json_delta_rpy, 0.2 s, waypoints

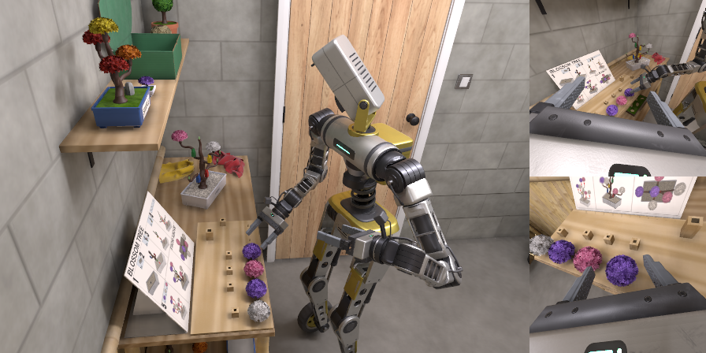R 384 -96 92, 80 15 -58, 19 -98 0, 86. L 327 274 384, 35 -92 -19, -91 -28 -31, 110. Base. Camera 861 902 1034, -39 -77 -51, -90 43 3

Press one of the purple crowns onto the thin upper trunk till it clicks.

{"right": {"position": {"x": 14.9, "y": 2.3, "z": -32.0}}, "left": {"position": {"x": 0.7, "y": -0.6, "z": -0.1}}}
